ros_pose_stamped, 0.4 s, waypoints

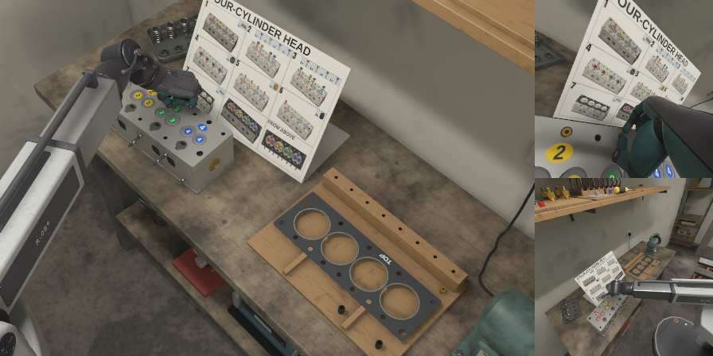R 614 450 110, 0 0 -100, 98 -18 0, 0, tips 18 36 105, 19 57 104, 6 33 76, -8 29 69, -17 31 61. Base. Camera 266 -555 1274, 29 51 -81, 87 -50 0
pose: {position: {x: 0.6145, y: 0.4501, z: 0.1103}, orientation: {x: -0.767, y: -0.642, z: -0.002, w: 0.001}}
gripper: {position: 0.0000}
thumb: {thumb_x: 0.0179, thumb_y: 0.0360, thumb_z: 0.1045}
index: {index_x: 0.0194, index_y: 0.0567, index_z: 0.1036}
middle: {middle_x: 0.0065, middle_y: 0.0330, middle_z: 0.0757}
ring: {ring_x: -0.0076, ring_y: 0.0292, ring_z: 0.0691}
little: {little_x: -0.0167, little_y: 0.0311, little_z: 0.0612}
base: {forward: 0.0000, left: 0.0000, turn_left: 0.000}

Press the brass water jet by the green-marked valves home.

pose: {position: {x: 0.6148, y: 0.4506, z: 0.1108}, orientation: {x: -0.767, y: -0.642, z: -0.002, w: 0.001}}
gripper: {position: 0.0037}
thumb: {thumb_x: 0.0179, thumb_y: 0.0295, thumb_z: 0.1045}
index: {index_x: 0.0185, index_y: 0.0639, index_z: 0.1047}
middle: {middle_x: 0.0065, middle_y: 0.0342, middle_z: 0.0822}
ring: {ring_x: -0.0080, ring_y: 0.0294, ring_z: 0.0751}
little: {little_x: -0.0167, little_y: 0.0311, little_z: 0.0632}
base: {forward: -0.0003, left: 0.0003, turn_left: 0.000}
